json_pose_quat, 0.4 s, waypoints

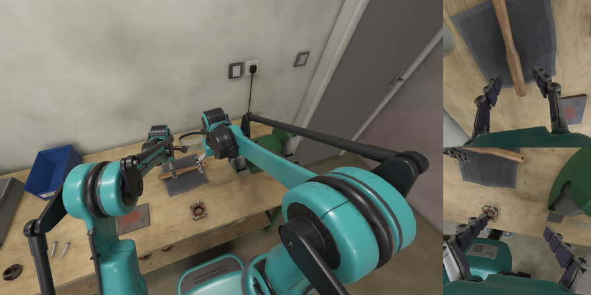R 456 -147 219, 0 0 -100, 0 -100 0, 116. L 609 37 78, 0 0 -100, -100 0 0, 66. Camera 48 -27 837, 61 -22 -76, -33 -94 0
{"right": {"position": [0.456, -0.147, 0.219], "rotation": [0.000, 1.000, 0.000, -0.001], "gripper": 0.116}, "left": {"position": [0.609, 0.037, 0.078], "rotation": [0.002, -0.707, 0.708, -0.001], "gripper": 0.066}}

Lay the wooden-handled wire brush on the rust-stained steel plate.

{"right": {"rotation": [0.000, 1.000, 0.000, 0.000]}, "left": {"position": [0.611, 0.036, 0.034]}}
